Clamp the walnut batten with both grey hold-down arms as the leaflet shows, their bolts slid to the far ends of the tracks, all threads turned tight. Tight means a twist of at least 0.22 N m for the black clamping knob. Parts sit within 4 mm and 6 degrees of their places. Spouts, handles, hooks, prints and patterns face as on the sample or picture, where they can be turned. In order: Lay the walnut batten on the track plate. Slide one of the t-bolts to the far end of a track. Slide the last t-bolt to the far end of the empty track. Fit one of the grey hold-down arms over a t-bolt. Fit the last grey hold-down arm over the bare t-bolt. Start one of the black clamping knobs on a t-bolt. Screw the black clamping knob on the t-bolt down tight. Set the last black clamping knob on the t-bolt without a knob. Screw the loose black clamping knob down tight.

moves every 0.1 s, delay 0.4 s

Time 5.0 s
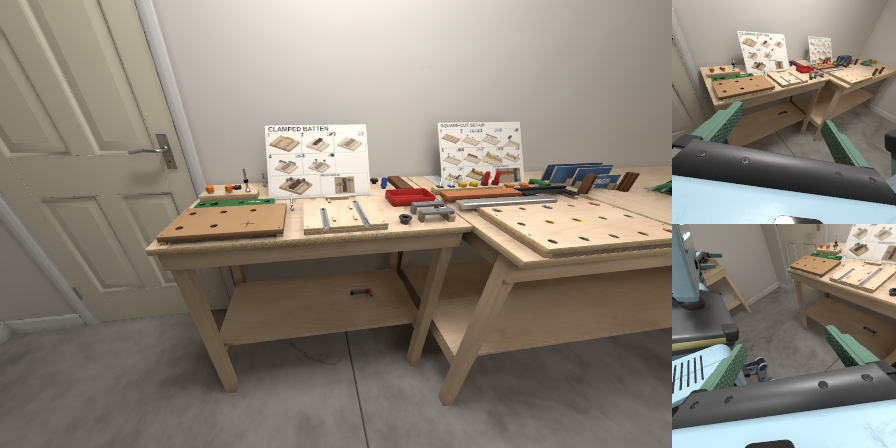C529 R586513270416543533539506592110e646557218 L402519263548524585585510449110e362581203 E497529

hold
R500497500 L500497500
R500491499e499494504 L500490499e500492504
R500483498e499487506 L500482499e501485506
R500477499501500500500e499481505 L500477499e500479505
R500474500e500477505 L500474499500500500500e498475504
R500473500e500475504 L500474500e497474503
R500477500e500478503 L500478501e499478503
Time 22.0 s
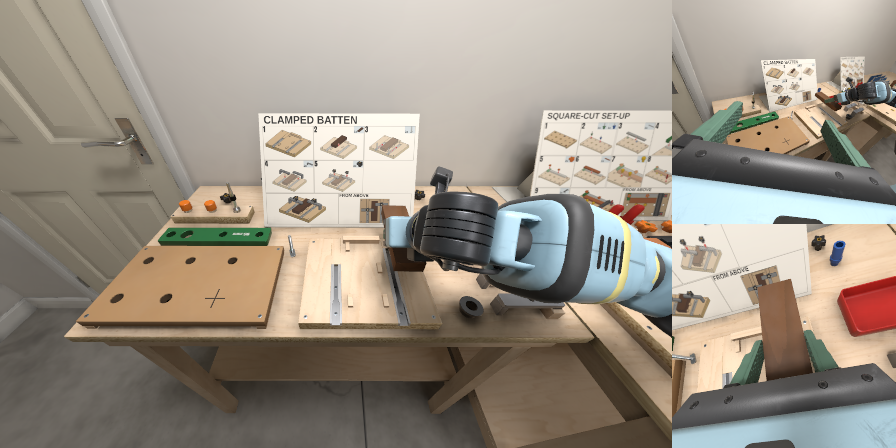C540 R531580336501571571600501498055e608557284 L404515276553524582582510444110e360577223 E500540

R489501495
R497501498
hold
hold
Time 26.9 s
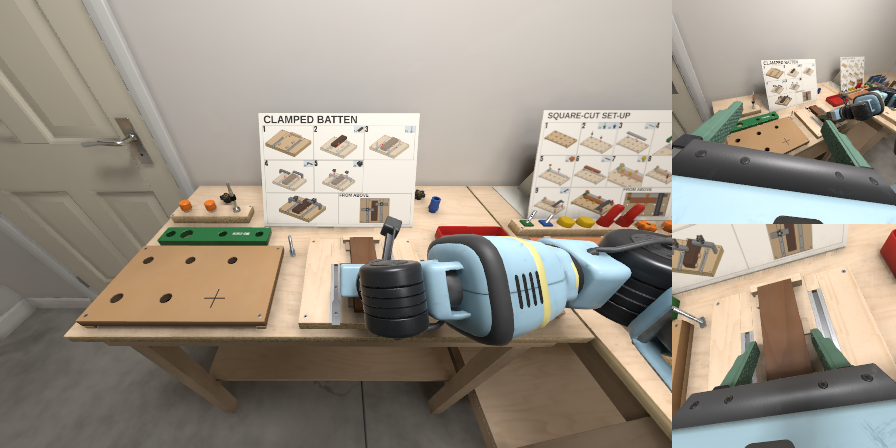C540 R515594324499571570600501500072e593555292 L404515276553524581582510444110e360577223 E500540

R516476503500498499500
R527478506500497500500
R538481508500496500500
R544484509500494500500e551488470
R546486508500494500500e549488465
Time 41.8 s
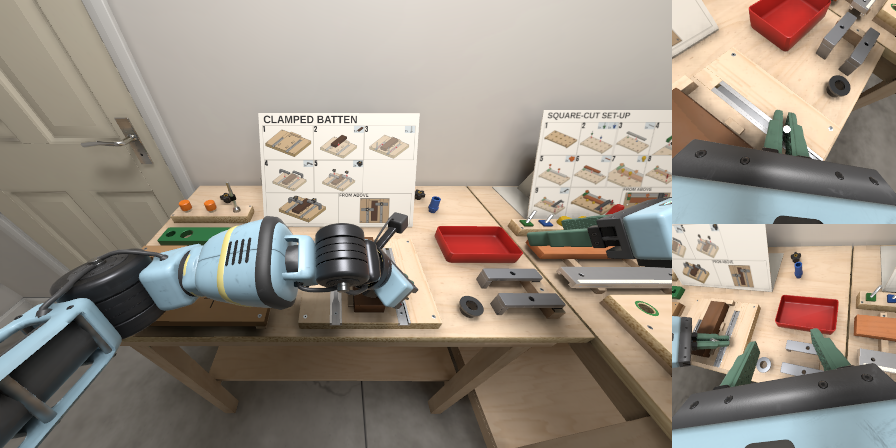C540 R584560317474570566593500537072e646541223 L537594319564571531544499410006e426567295 E500540

L498500527
L498500522
L498500517
L498499513
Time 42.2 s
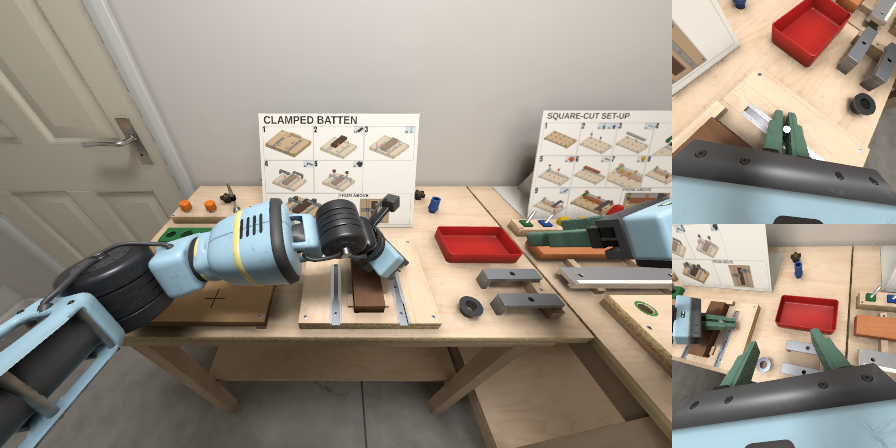C540 R584560317474571566593500537072e646541223 L537594333564571531544499410006e427564296 E500540

L498498507
L498496503
hold
hold
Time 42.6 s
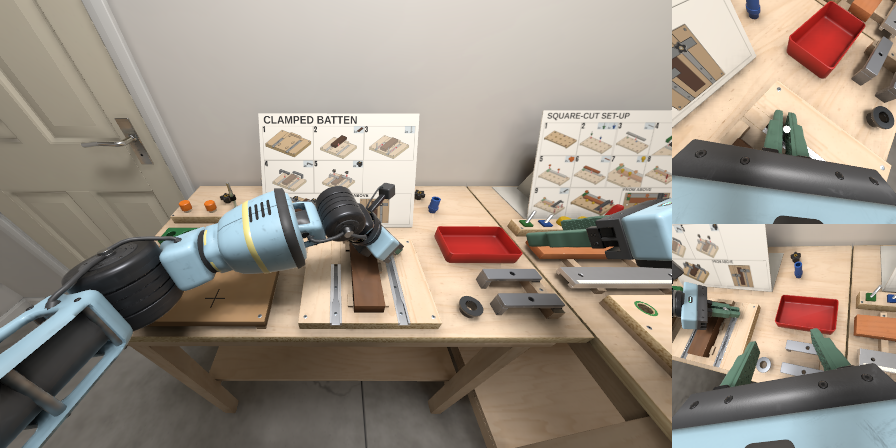C540 R584560317474571566593500537072e646541223 L537594342564571531544499410006e430563297 E500540

L498498501
L498500501501500500518
hold
hold
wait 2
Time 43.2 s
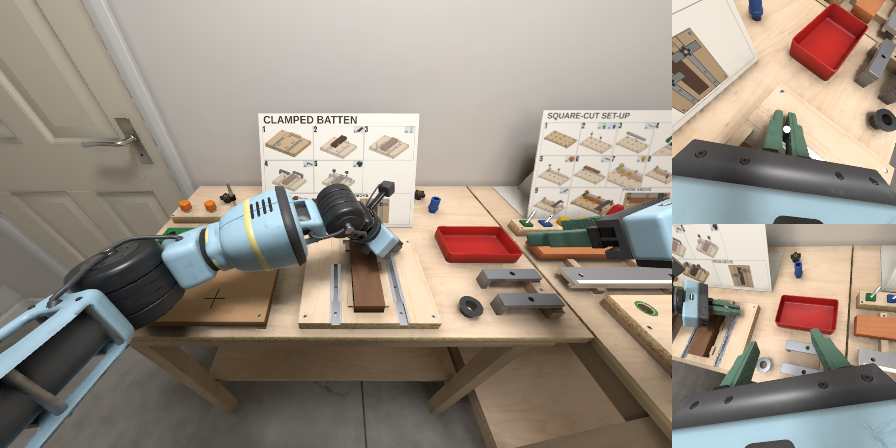C540 R584560317474570566593500537072e646541223 L537594343564571531544499410006e431563297 E500540

hold
hold
L497492498
L493484496
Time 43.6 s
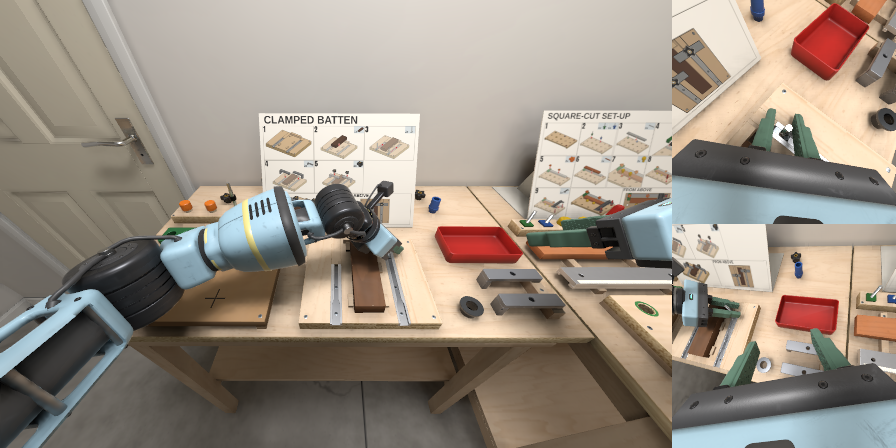C540 R584560317474570566593500537072e646541223 L537594343564571531544500410024e431563297 E500540

L490476496
L490472495
L493465496
L496461498
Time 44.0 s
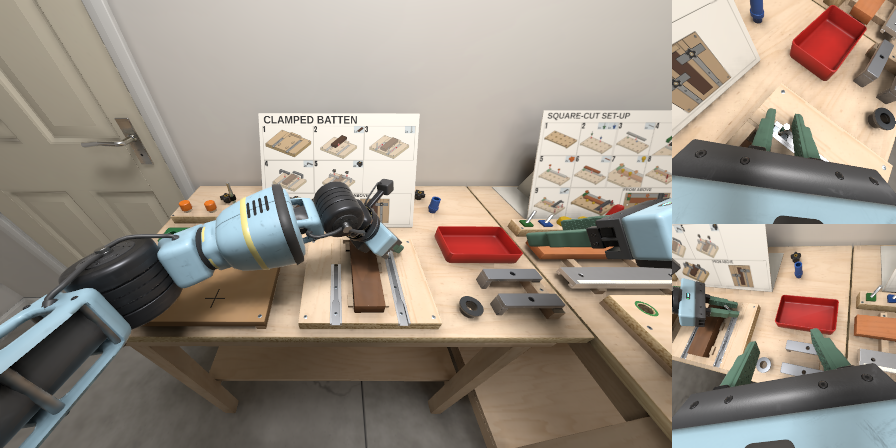C540 R584560317474571566593500537072e646541222 L536592342564570531544500410024e430563297 E500540

L499460499
L501462500e504475503
L501471501
L500480500
